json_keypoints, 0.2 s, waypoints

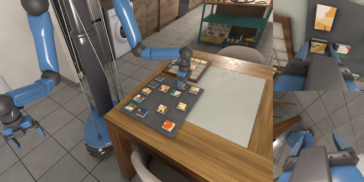R 445 -457 855, 0 0 -100, 0 -100 0, 94. L 458 414 787, 0 0 -100, 44 -90 0, 66. Base. Camera 1068 -208 1452, -69 33 -64, 49 87 -8
{"right": {"points": [445.4, -457.2, 974.6, 445.4, -400.2, 854.6, 445.4, -514.2, 854.6]}, "left": {"points": [457.9, 414.0, 907.1, 476.5, 375.6, 787.0, 438.8, 452.8, 787.3]}, "base": [0.0, 0.0, 0.000]}

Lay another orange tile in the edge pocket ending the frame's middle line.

{"right": {"points": [445.4, -457.1, 974.7, 445.4, -400.1, 854.7, 445.4, -514.1, 854.7]}, "left": {"points": [458.0, 413.9, 907.1, 470.2, 389.1, 787.0, 445.6, 439.3, 787.2]}}
